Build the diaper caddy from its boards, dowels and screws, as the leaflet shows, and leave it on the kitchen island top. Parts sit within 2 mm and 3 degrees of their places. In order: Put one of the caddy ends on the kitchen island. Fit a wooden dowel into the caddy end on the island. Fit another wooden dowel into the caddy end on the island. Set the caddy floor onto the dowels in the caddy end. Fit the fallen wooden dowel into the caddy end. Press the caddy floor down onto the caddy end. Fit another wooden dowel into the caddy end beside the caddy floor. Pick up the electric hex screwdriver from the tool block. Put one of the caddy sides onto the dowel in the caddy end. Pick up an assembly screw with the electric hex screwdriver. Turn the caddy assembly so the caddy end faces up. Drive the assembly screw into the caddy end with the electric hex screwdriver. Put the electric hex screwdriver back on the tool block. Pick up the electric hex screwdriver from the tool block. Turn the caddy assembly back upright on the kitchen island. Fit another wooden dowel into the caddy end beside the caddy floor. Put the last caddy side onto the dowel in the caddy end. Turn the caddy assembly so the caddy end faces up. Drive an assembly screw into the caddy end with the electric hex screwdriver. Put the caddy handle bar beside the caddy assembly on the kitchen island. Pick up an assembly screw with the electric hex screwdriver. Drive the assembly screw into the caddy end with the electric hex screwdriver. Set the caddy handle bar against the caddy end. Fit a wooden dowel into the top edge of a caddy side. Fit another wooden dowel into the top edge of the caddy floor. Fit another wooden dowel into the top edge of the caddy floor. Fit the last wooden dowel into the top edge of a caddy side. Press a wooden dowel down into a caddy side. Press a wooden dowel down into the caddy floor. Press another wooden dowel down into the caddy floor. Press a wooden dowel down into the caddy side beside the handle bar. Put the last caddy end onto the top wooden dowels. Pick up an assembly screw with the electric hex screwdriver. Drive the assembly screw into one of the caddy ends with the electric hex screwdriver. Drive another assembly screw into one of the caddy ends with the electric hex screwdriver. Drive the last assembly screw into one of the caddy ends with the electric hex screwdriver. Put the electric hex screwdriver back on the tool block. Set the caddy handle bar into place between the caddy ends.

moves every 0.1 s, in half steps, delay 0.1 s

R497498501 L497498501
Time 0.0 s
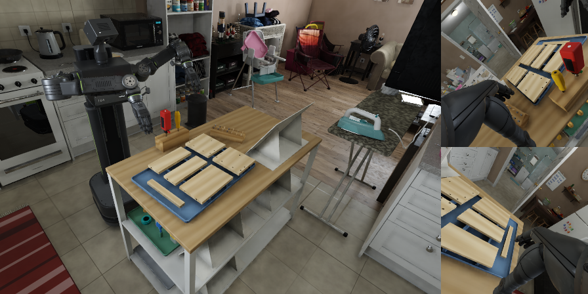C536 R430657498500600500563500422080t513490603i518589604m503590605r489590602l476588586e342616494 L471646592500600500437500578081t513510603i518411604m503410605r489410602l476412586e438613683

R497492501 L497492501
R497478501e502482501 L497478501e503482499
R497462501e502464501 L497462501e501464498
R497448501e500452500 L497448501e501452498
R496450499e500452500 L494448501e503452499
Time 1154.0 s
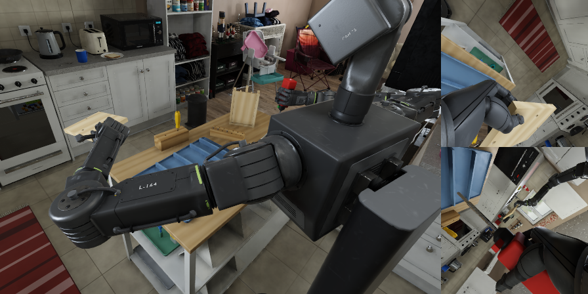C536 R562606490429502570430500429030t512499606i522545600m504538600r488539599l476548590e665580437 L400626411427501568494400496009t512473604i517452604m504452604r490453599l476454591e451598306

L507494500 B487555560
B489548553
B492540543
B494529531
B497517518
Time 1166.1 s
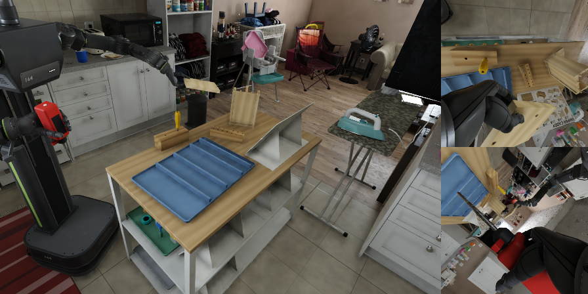C536 R396607404599502489511500599030t512499606i522545600m504538600r488539599l476548590e274580382 L475625565600502490502400506009t513473604i518451605m504451605r490453599l477455591e371598615

B502546425
B503543429
B502540434
B502537439
B502534444
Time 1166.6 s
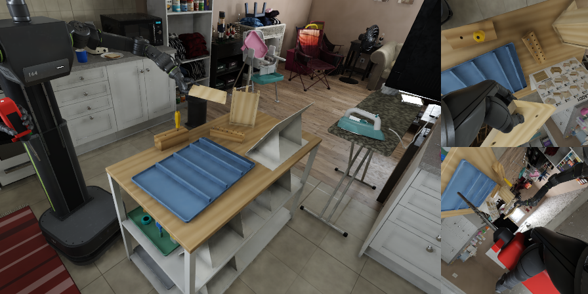C536 R371606401593501464536499593030t512499606i522545600m504538600r488539599l476548590e254580409 L488623537594501465503400505009t513473604i518451605m504451605r490453599l477455590e404598611

Lt507460474l500501500 B502531449
L505504506 B501528455
B501524462
B500519469
B500514476
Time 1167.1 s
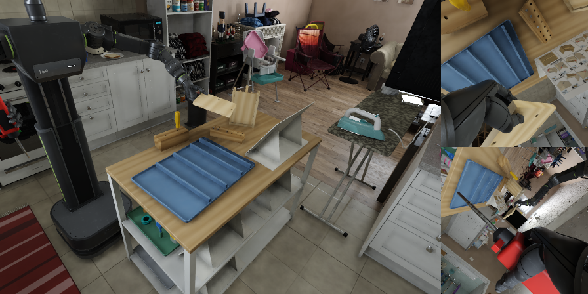C536 R361606404587502450550500587030t512499606i522545600m504538600r488539599l476548590e244580429 L497625520587501451505400505009t513473604i518451605m504451605r490453599l477455591e423599605

B500510483
B500506490
B500504497
B501507504
B503514511
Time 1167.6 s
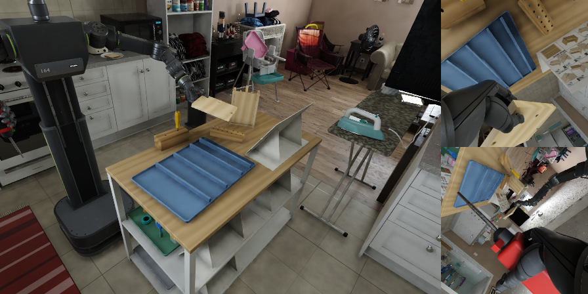C536 R359606405585502447553500585030t512499606i522545600m504538600r488539599l476548590e243580434 L498625517586501449505400505009t513473604i518451605m504451605r490453599l477455591e427599604

B504523518
B505533524
B506541529
B507548534
B508554539
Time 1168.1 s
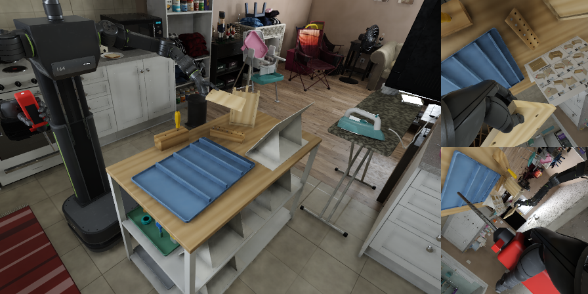C536 R385606422590502455545500590030t512499606i522545600m504538600r488539599l476548590e267580440 L514625546590502457504400505009t513473604i518451605m504451605r490453599l477455591e435599626

B509559542
B509563545
B509566547
B509568549
B509568549
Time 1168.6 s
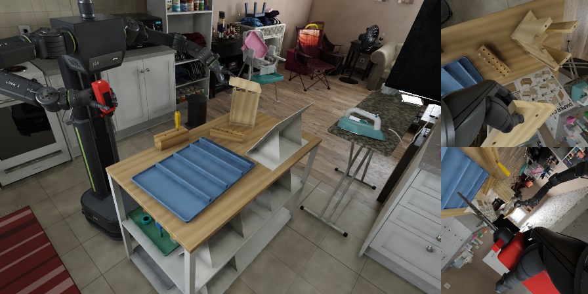C536 R429606458596502471529500596030t512499606i522545600m504538600r488539599l476548590e310580457 L536625602596502472503400506009t513473604i518451605m504451605r490453599l477455591e445599668

B508567548
B508565546
B508561544
B508557541
B508551537
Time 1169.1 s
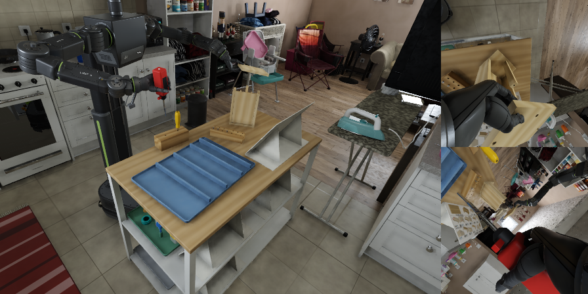C536 R466606502599502487513500599030t512499606i522545600m504538600r488539599l476548590e349580480 L548625662599502489502400507009t513473604i518451605m504451605r490453599l477455591e447598712

B507544532
B506536526
B504529520
B503520514
B502511508
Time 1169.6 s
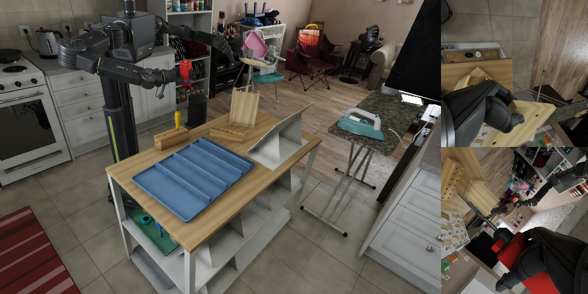C536 R483606528600502496504500600030t512499606i522545600m504538600r488539599l476548590e368580496 L550626694600502497502400507009t513473604i518451605m504451605r490453599l477455591e445599735

hold
hold
hold
hold
hold
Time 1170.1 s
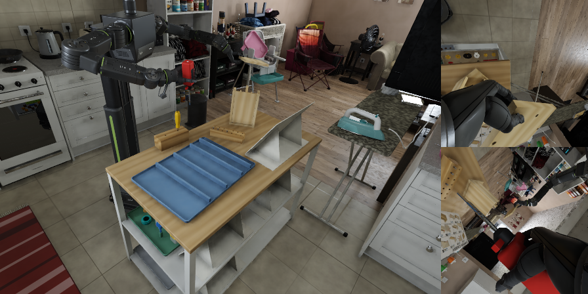C536 R484606528600502496504500600030t512499606i522545600m504538600r488539599l476548590e369580497 L550625695600501498502400506009t513473604i518451605m504451605r490453599l477455591e445599736

hold
hold
hold
hold
hold
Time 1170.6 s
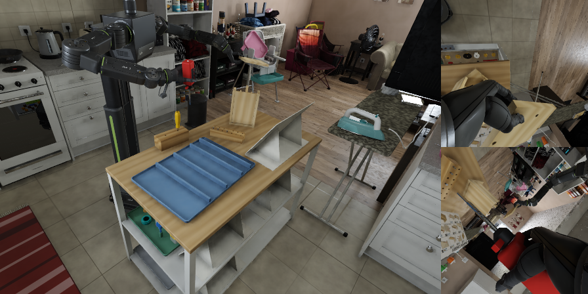C536 R484606529600502496504500600030t512499606i522545600m504538600r488539599l476548590e369580497 L550625695600501498502400506009t513473604i518451605m504451605r490453599l477455591e445599736

hold
L499506477501504496500
L498514450502508494500
L495522412505514489500
L491526387507522486500r500503499l502501500
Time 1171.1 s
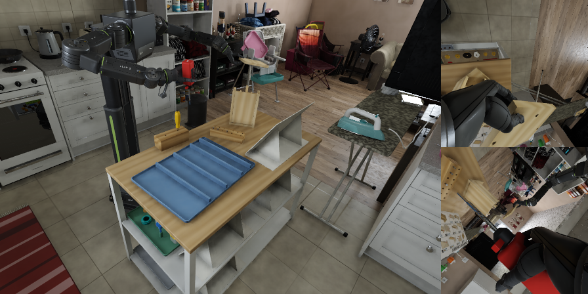C536 R484606529600502496504500600030t512499606i522545600m504538600r488539599l476548590e369580497 L550627688600499494499400505009t513473604i518451605m504451605r490453599l477455591e447601733

L484528372507528483500
L478528370507532483500
L475528371509534484500
L473530377510536482500
L476542401509532484500
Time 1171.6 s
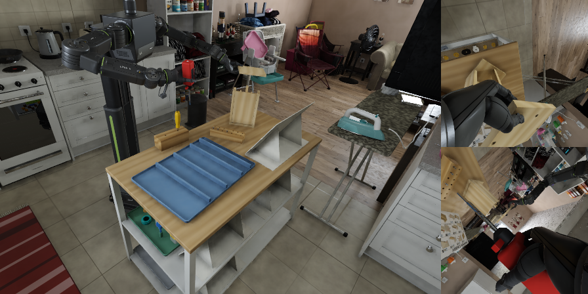C536 R484606529600502496504500600030t512499606i522545600m504538600r488539599l476548590e369580497 L547634660595489471489401500009t513473604i518451605m504451605r490453599l478455591e452610724

L481556433507526490500
L487564466l499501499
L492558487
L496546499499502497500
L496530502
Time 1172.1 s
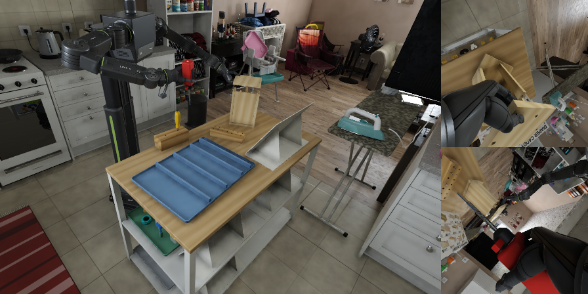C536 R484606529600502496504500600030t512499606i522545600m504538600r488539599l476548590e369580497 L544646650591486460484401498009t513473604i518451605m504451605r490453599l477455591e452617720

L496516502
hold
hold
hold
hold
hold
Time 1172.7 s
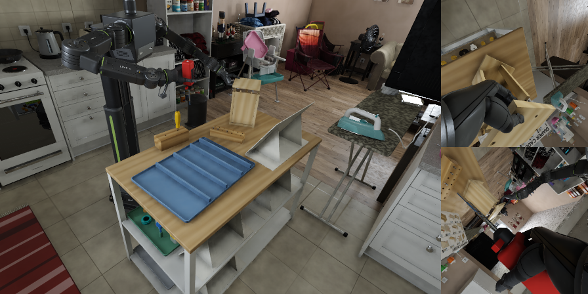C536 R484606529600502496504500600030t512499606i522545600m504538600r488539599l476548590e369580497 L544648650591486460484401498009t513473604i518451605m504451605r490453599l477455591e451618719

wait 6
L498500503
L498504503498498499500
L498510503
L498514503497496501500
L498514503
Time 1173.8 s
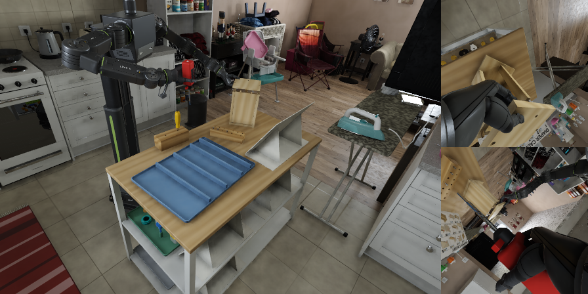C536 R484606529600502496504500600030t512499606i522545600m504538600r488539599l476548590e369580497 L544650651591486461484401498009t513473604i518451605m504451605r490453599l477455591e451619719

L498512503499496502500
hold
L497504501
hold
hold
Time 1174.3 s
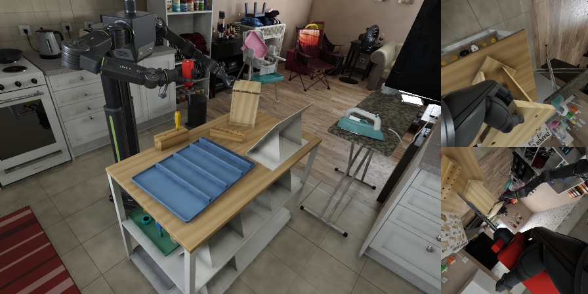C536 R484606529600502496504500600030t512499606i522545600m504538600r488539599l476548590e369580497 L544652651592487463485401497009t513473604i518451605m504451605r490453599l477455591e451620718

hold
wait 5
Li498523488l499501500
hold
hold
Ll499500500
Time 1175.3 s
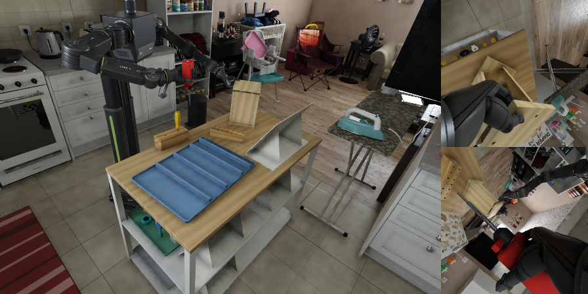C536 R484606529600502496504500600030t512499606i522545600m504538600r488539599l476548590e369580497 L544652651592487463485401497009t513473604i518451605m504451605r490453599l476455591e451620718

L498498503
L498502503499500497500
L498504503
L499504502
L499502502l501500500
L497502501
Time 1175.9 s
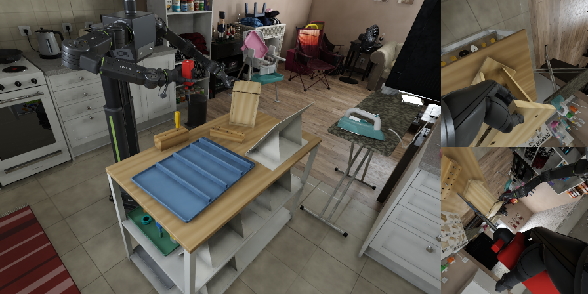C536 R484606529600502496504500600030t512499606i522545600m504538600r488539599l476548590e369580497 L544653651592487463484401497009t513473604i518451605m504451605r490453599l476454591e450621717

L496502502
L496502502l501502500
L498502503
hold
Ll500499500
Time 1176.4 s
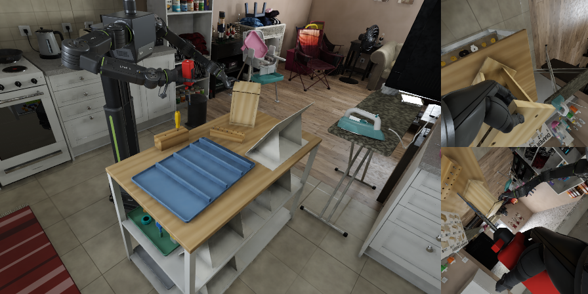C536 R484606529600502496504500600030t512499606i522545600m504538600r488539599l476548590e369580497 L544654651592487463485401497009t513473604i518451605m504451605r490453599l477455591e450621717

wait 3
Lm500507497l500501500
hold
L498496503
hold
hold
